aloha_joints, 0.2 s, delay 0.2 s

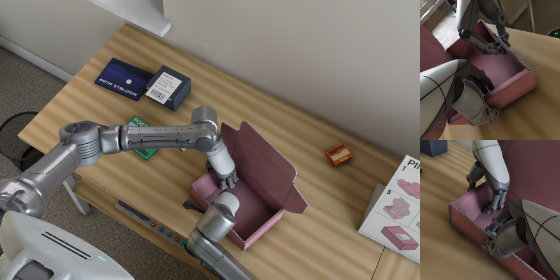R joints 29 30 -66 120 8 -86 88, 496 -30 48, -8 22 -97, 99 -7 -10, 0, tips 17 39 134, 24 53 134, 7 51 132, -11 48 129. L joints 50 26 -55 85 78 -74 -52, 601 29 31, 4 13 -99, 30 94 14, 37, tips 15 -28 133, 25 -81 135, 6 -82 135, -12 -81 131. Torso joints 754. Base. Camera 57 -236 1323, 44 24 -87, 52 -86 3
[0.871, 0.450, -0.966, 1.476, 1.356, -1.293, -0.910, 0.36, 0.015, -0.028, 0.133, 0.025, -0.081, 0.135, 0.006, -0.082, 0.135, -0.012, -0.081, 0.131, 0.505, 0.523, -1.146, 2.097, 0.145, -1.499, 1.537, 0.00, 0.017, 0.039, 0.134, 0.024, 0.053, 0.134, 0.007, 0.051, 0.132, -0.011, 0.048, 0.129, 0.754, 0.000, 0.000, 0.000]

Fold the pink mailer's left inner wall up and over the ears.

[0.883, 0.446, -0.981, 1.468, 1.337, -1.303, -0.897, 0.14, 0.015, -0.040, 0.131, 0.024, -0.072, 0.134, 0.006, -0.078, 0.135, -0.012, -0.078, 0.131, 0.501, 0.519, -1.157, 2.074, 0.141, -1.480, 1.533, 0.01, 0.023, 0.083, 0.111, 0.019, 0.032, 0.123, 0.006, 0.044, 0.129, -0.011, 0.049, 0.129, 0.754, 0.000, 0.000, 0.000]
